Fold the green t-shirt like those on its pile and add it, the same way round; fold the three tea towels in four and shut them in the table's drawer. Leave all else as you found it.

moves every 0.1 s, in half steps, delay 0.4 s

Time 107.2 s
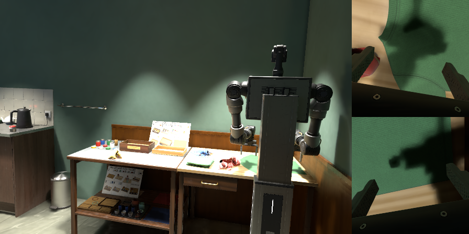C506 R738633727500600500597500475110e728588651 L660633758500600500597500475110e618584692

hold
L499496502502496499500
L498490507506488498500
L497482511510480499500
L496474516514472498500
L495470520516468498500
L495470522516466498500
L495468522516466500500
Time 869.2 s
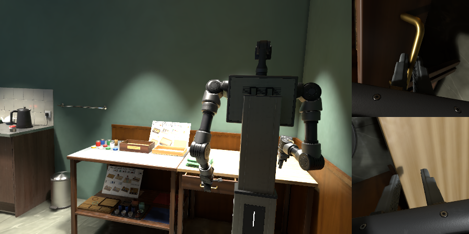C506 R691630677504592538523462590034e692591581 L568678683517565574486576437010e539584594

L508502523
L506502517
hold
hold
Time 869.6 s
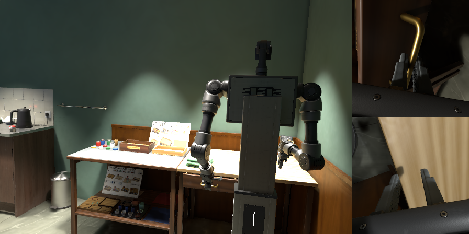C506 R692630677504592538523462590034e692591581 L569678690517565574486576437010e540586599

hold
L503502503
L503502505
L504502509
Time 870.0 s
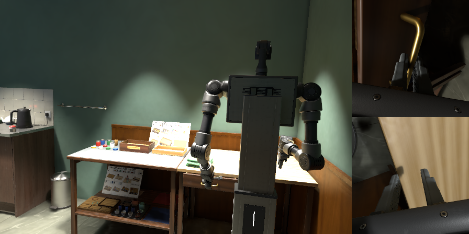C506 R691630677504592538523462590034e692591581 L570678693517565575486576437010e541587602

L505502511
L504502509
L504502509
L504502509
L504502509
L504502509
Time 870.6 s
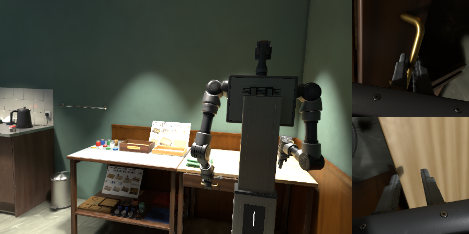C506 R691630677504592538523462590034e692591581 L570678694517564575486576437010e541587602

L504502509
L504502509
L504502509
L504502509
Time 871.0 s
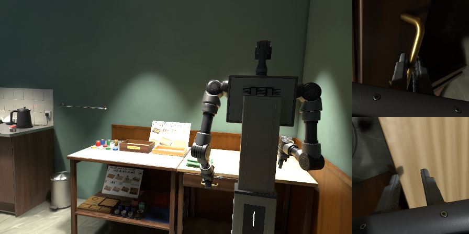C506 R691630677504592538523462590034e692591581 L571678695517564575486576437010e541588603

L504502509
L504502509
L504502509
L504502509
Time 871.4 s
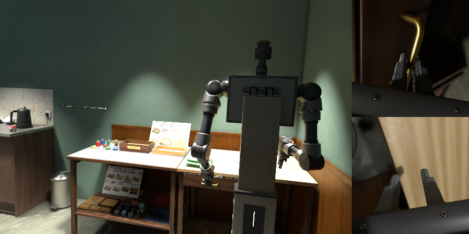C506 R691630677504592538523462590034e692591581 L571678697517564575486576437010e542588604

L504502509
L504502509
L504502509
L505502511
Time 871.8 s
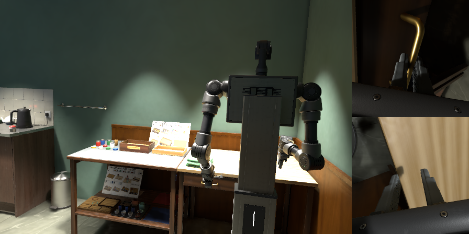C506 R691630677504592538523462590034e692591581 L571678698517564575486576437010e542588605

L506502515
L506502517
L501502502
L502502501
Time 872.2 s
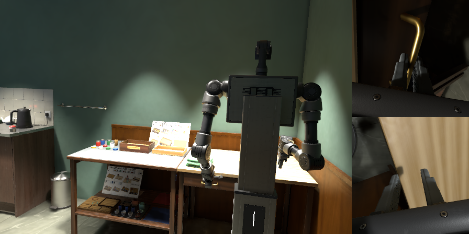C506 R691630676504592538523462590034e692591581 L571678698517565574486576437010e542588606

hold
hold
hold
hold
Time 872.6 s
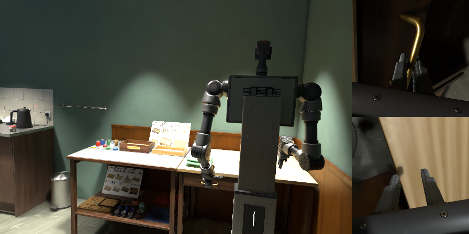C506 R691630676504592538523462590034e692591581 L571678698517565574486576437010e542588606

L500500500500500500500
hold
hold
hold
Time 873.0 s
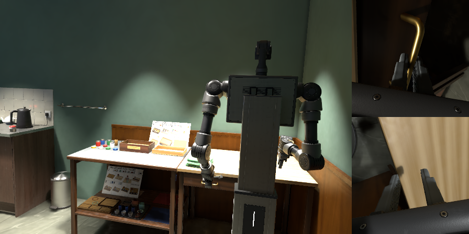C506 R691630676504592538523462590034e692591581 L571678698517564575486576437010e542588606

R500500500500500500505 L500500500500500500509
hold
hold
hold
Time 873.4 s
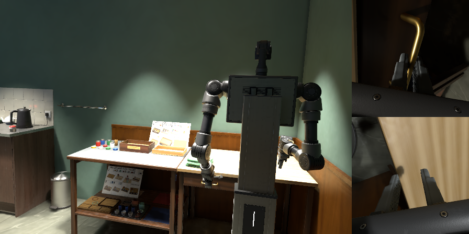C506 R692630677504592538523462590034e692591581 L571678698517564575486576437010e542588606

R500500500500500500505 L500500500500500500510
L500500500500500500507
R500500500500500500506 L500500500500500500505
hold
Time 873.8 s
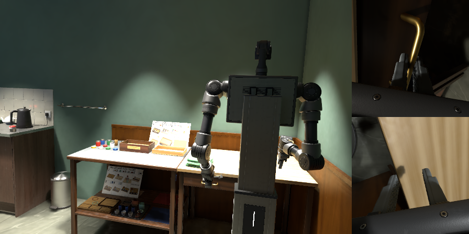C506 R692630677504592538523462590039e692591581 L571678698517564575486576437010e542588606

hold
hold
R500500500500500500508 L499496496
L497484482500502500500
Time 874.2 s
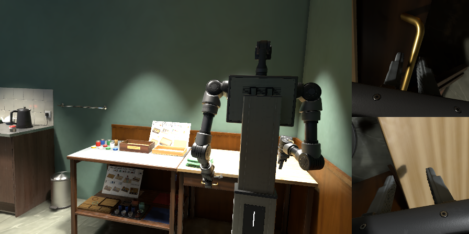C506 R692630677504592538523462590050e692591581 L571678698517564575486576437025e542588606

R499500498500500500508 L495472466500502500505
L493464458
R499498498500500500504 L491464459499498498510
L490468470498492492500
